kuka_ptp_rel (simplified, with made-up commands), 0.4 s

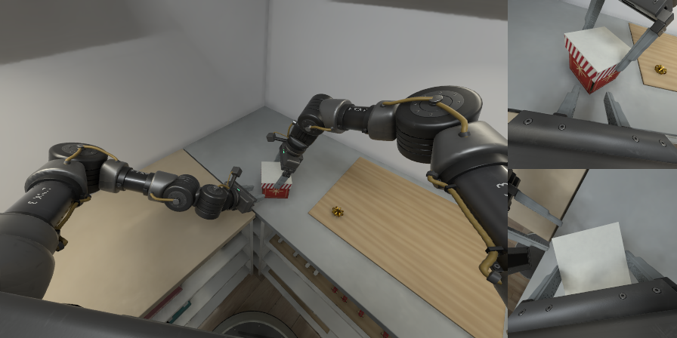R joints 96 3 -119 63 -47 28 -116, 619 -4 891, -4 34 -94, 99 11 -1, 108. L joints 72 35 -110 118 -2 -48 -93, 538 64 866, 64 -51 -57, -61 -79 1, 45. Torso joints 728. Base. Camera 129 12 1425, 68 10 -73, 14 -99 0

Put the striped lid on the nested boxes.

R: PTP_REL {A1 0.02, A2 -0.08, A3 -0.06, A4 -0.09, A5 0.00, A6 -0.03, A7 -0.05}
R: GRIP(110.0)
